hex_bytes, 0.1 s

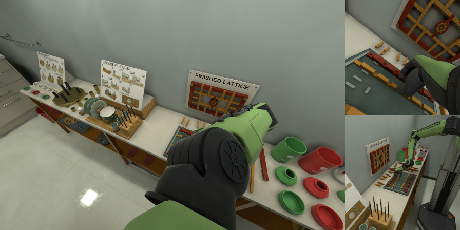R 173 755 458, 4 100 6, 39 -7 92, 23, tips 15 28 124, 23 66 126, 6 66 126, -10 40 66. Base. Head -65 48. Camera 821, 0 74 67, 100 0 0

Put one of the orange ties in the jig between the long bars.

7C98017F47FD81A7FEC0780080080080080080080080080080080080071E800802800800
